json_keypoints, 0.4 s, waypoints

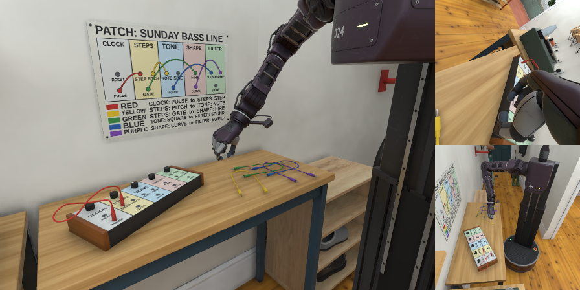R 296 -300 126, 18 -18 -97, 73 68 1, 11, tips 14 23 91, 14 56 91, 5 36 62, -8 33 55, -18 33 50. Base. Camera 365 401 378, -7 -96 -28, -100 8 -2
{"arm": {"points": [273.7, -277.7, 241.7, 284.4, -310.3, 125.7, 306.8, -289.4, 125.9], "thumb": [14.4, 23.0, 90.5], "index": [14.4, 56.0, 91.4], "middle": [5.3, 36.4, 62.4], "ring": [-8.1, 33.5, 55.3], "little": [-17.6, 33.1, 49.8]}, "base": [0.0, 0.0, 0.000]}

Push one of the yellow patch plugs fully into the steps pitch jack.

{"arm": {"points": [278.5, -346.6, 222.1, 260.2, -341.3, 102.7, 288.0, -328.9, 102.8], "thumb": [14.4, 22.7, 90.6], "index": [14.8, 56.5, 91.2], "middle": [5.2, 36.4, 62.0], "little": [-17.4, 33.1, 50.0]}, "base": [0.1, 0.1, 0.000]}
